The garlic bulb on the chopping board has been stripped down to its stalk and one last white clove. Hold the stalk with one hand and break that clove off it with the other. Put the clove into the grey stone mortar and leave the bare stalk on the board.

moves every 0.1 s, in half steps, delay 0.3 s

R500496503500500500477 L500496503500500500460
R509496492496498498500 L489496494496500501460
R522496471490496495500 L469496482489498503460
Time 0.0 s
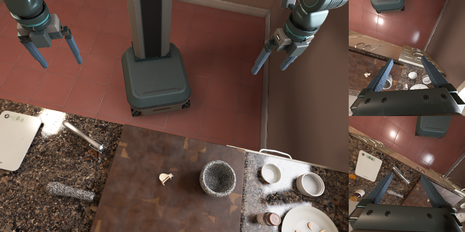C566 R429635347499600500598501521080e432573373 L577635349500600500598500521080e569573373

R541496447485492493500 L446494469482496504500
R557492429476490489500 L426492454474494505500
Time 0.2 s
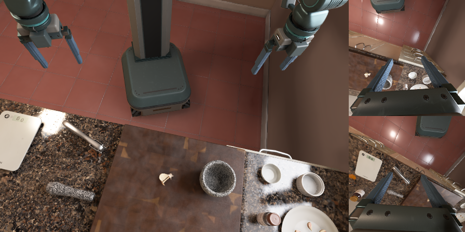C566 R429635347500600500598500521080e432573373 L577635349500600500598500521080e569573373

R567488420472488488500 L415488448469494505462
R571484418472488488500 L415482451467496506500
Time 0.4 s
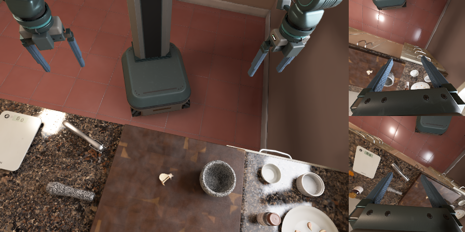C566 R432635343502600495597499523077e433573372 L572635346499600495598502522079e566573374

R573480420473488487500 L418478454467496506500
R576476423472486485500 L421474454467494506500
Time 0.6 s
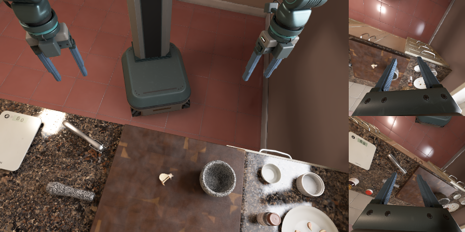C566 R439635334506599486596498527057e436573370 L564635340498599485597506524050e561573374

R577474427471488486500 L422470458469494508500
R578470428472488488500 L425466464469494508500
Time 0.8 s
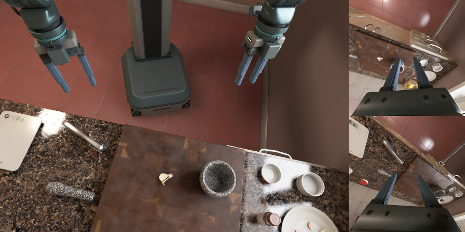C566 R447633325511597477595496532057e440573366 L555633335496596473596511524034e553573376

R581466431472488488500 L427462467467494506500
R581462434473486487500 L430458470467494506500
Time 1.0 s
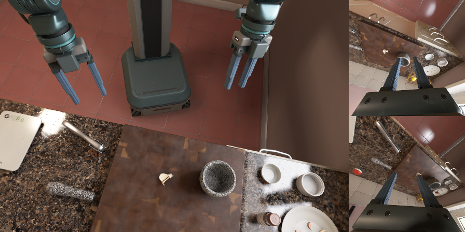C566 R457631315519592466592495538057e445573362 L544630328495591459595517525034e544573380

R581460437472488485500 L431456474467496506500
R582456441471488486500 L433454478467496506500
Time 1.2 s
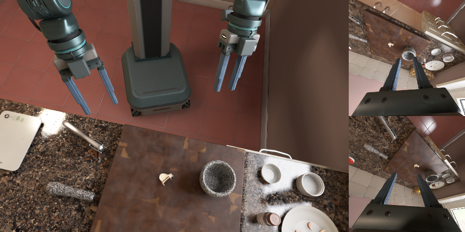C566 R464628309523588460591495542057e447573361 L538627325494587451595521525034e541573381

R583454446472488488500 L435450481467494506500
R585450450473486487500 L440444486469494508500
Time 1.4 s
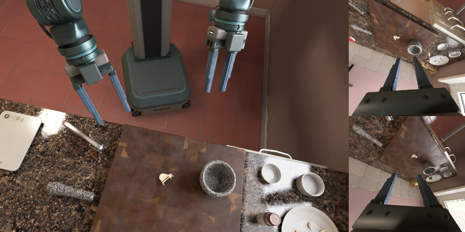C566 R473625301530583453588495547057e452573358 L530623322493580441594526524034e534573384

R585448453473486487500 L442442491469494508500
R583446457472488488500 L445442494470496506500
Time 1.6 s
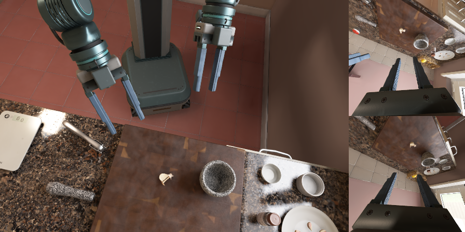C566 R484619293538574444585496552057e458573354 L521617319493570429592532522034e526573389

R567452469476490489500 L455450499474496505500
R546466481485494493500 L472462502483498502500
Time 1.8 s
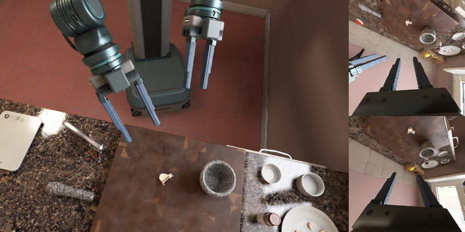C566 R491616289543568441583497556057e460573353 L516613318493564423591536521034e523573390

R523480492493496496500 L486476502490500501500
R510488499
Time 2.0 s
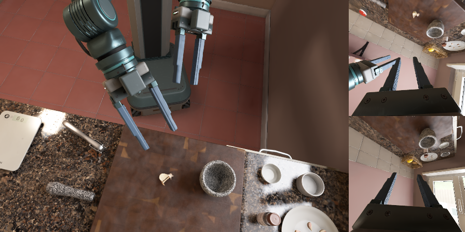C566 R500611285548560436580499560057e465573351 L510607317493555417590539518034e518573394

R501494501499500499500
hold
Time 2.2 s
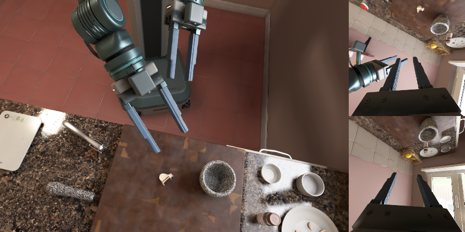C566 R504608283551556435579500561057e468573350 L508604317493550414590541517034e515573396

hold
hold
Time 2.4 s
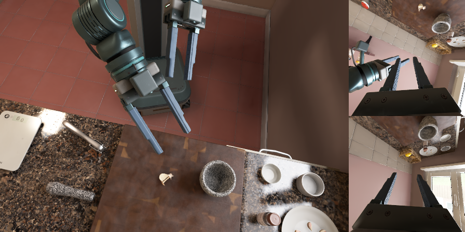C566 R505607283551555434579500562057e468572349 L508604317493549413590541516034e515572397

hold
L501496504500498500500
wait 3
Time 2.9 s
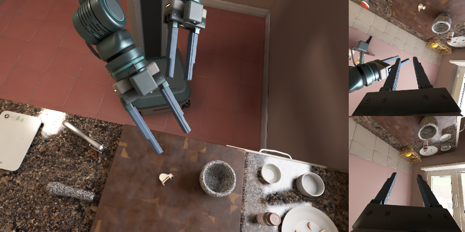C566 R505607283551555434579500562057e468573349 L508604317493549413590541516034e515573397

R500498503 L500498503
R500502503e500506500 L500502503e500506500
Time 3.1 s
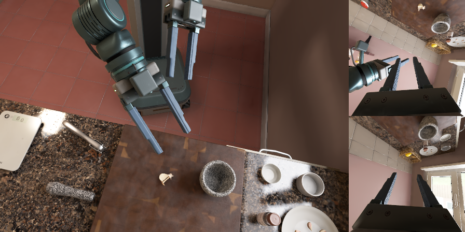C566 R505608283551555434579500562057e468573349 L508604317494549413589541517034e515573397

R500510503e500516500 L500510503e501516501
R501520501e500524500 L500520503e501524501
R501528501e501532499 L500528503e501532499
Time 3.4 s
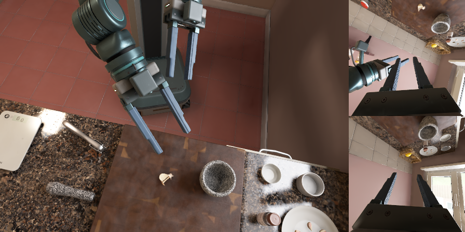C566 R504608283551555435579500562057e468573349 L508604317494549413589541517034e515573397

R500536503e501538499 L500536503e501538499
R500542503e501542499 L500542503e501542499
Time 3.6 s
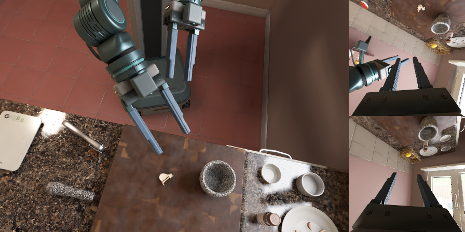C566 R504609283551555434579500562057e468574349 L508606317494549413589541517034e515574397

R500548503e503544497 L500548503e502544496
R500552503e504544496 L501552501e500544494
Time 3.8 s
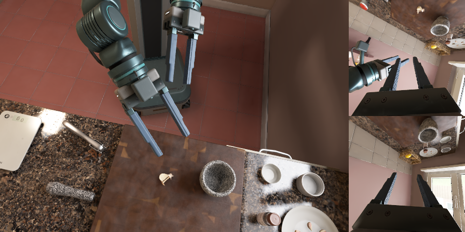C566 R505613283551555434579500562057e468577349 L508609317494549413589541517034e515577397

R500550503e503544497 L501550501e502544496
R500548503e503544497 L500548503e500544497
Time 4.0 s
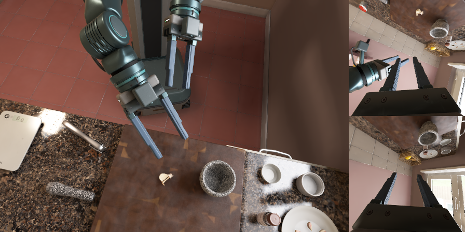C566 R505618283551556435579500562057e468582349 L508615317494550413589541517034e515582397

R500546503e501544499 L500544503e500544500
R501548501e501544499 L500546503e501544499
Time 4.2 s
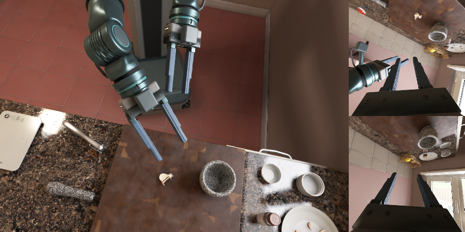C566 R504624283551557435579500562057e468587349 L508620317494551414589541518034e515587396

R501546501e501544499 L500546503e501544499
R500546503e501544499 L500546503e501544499
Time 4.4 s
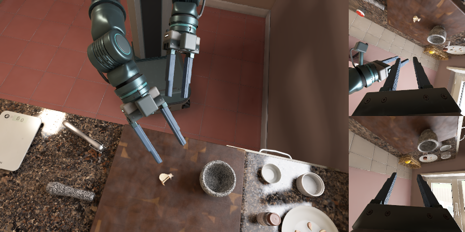C566 R504629283551557435579500562057e469592349 L508625317494551414589541518034e515592396

R500546503e500544500 L500546503e501544499
R500546503e501544499 L500546503e500544497
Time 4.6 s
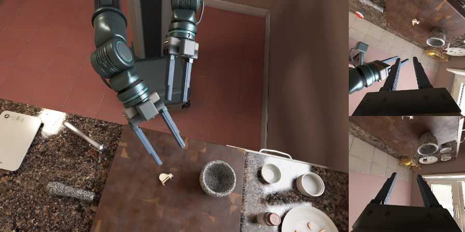C566 R505634283551557435579500562057e469597349 L508630317494551414589541518034e515597396

R500546503e501544499 L501546501e500544497
R500546503e501544499 L501546501e500544497
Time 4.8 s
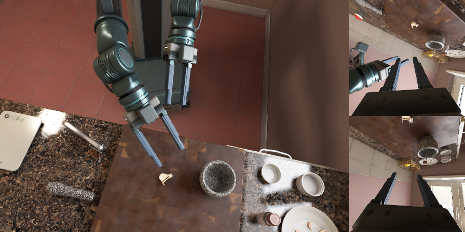C566 R505639283551557435579500562057e469602349 L508635317494551414589541518034e515602396

R499546501e500544497 L499546501e500544497
R500546500e500544497 L499546501e500544497
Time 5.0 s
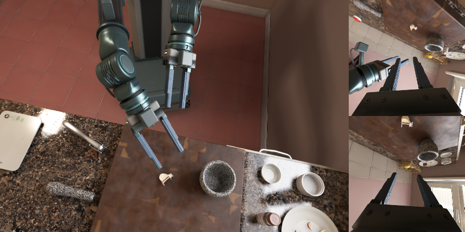C566 R505644283551557435579500562057e469607349 L508640317494551414589541518034e515607396

R501546501e501544499 L500546503e501544499
R500544503e501544499 L500544503e501544499
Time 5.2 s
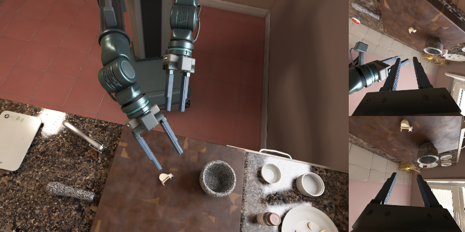C566 R505649283551557435579500562057e469612349 L508645317494551414589541518034e515612396

R500546503e500544500 L500546503e501544499
R500548503e501544499 L500548503e500544497
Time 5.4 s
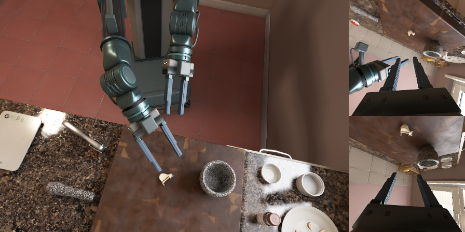C566 R505654283551557435579500562057e469617349 L508650317494551414589541518034e514617396

R501548501e501544499 L501546501e501544499
R500544503e501544499 L501544501e501544499
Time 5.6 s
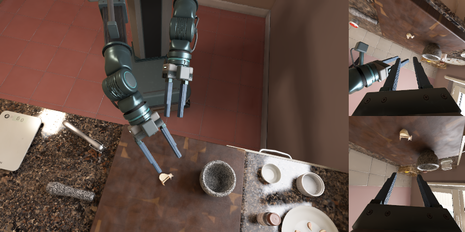C566 R505659283551556435579500562057e469622349 L508655317494551414589541518034e515622396

R500544503e500544500 L500544503e501544499
R500546503e501544499 L500546503e501544499
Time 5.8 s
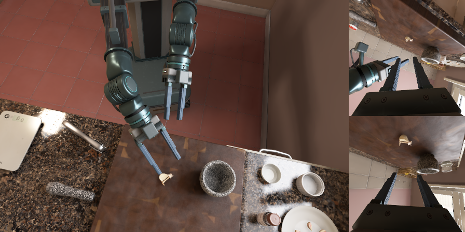C566 R505664283551557435579500562057e469627349 L508660317494551414589541518034e515627396

R500546500e501544499 L499546501e500544497
R501542501e500544500 L499542501e500544500
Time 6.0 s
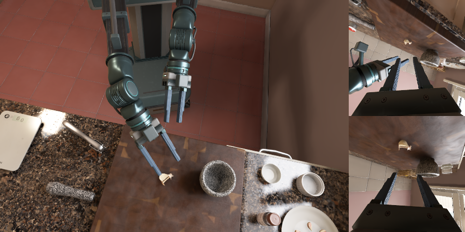C566 R505669283551557435579500562057e469632349 L508665317494551414589541518034e515632396

R500536503e497544503 L500534503e500544503
R500526503e497536503 L501526501e503536503
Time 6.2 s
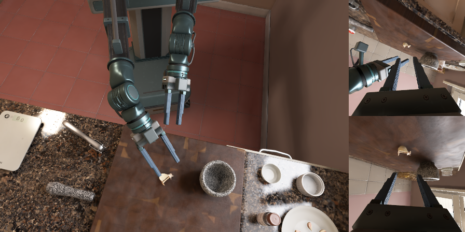C566 R505674283551557435579500562057e469637349 L508670317494551414589541518034e515637396

R499516501e500522500 L501516501e501522499
R500506503e500510500 L500506503e501510499
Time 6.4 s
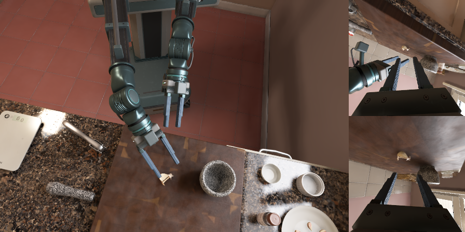C566 R505679283551556435579500562057e469642349 L508675317494550414589541517034e514642396

hold
R501496501
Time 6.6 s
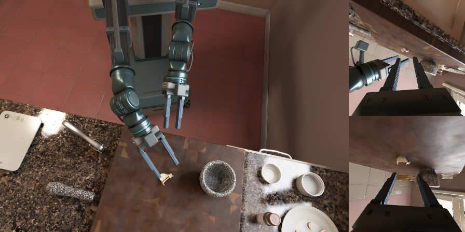C566 R505682283551555434579500562057e468646349 L508678317494549413589541517034e515646397

hold
hold
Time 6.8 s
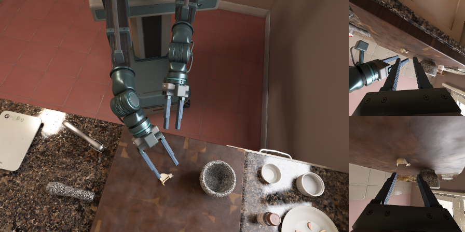C566 R505682283551555434579500562057e468647349 L508679317494549413589541517034e515647397

hold
R500506497503500503500
R502516490507500507500
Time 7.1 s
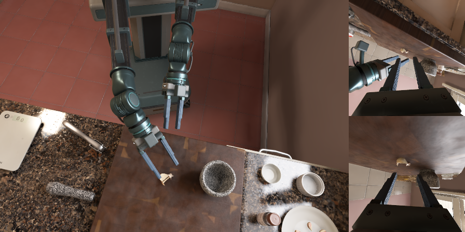C566 R505682283551555434579500562057e468647349 L508679317494549413589541517034e515647397

R505528485514502512500
R505536482518502513500
R503534483518502513500
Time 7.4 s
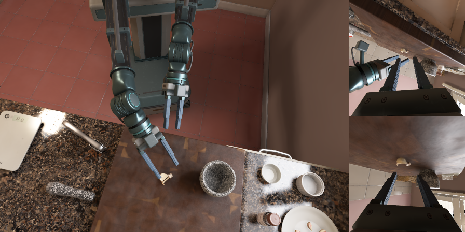C566 R505683282551556435579500562057e469647349 L508678317494549413589541517034e515647397

R503528489514502512500
R502518496511500509500
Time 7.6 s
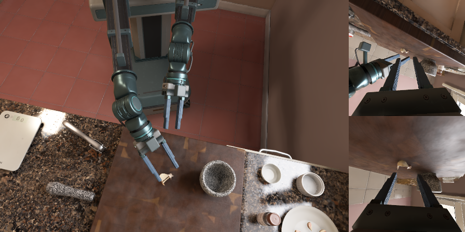C566 R505686281548561438579500561057e471647345 L508679317494549413589541517034e515647397

R500508500
R500502500503500503500
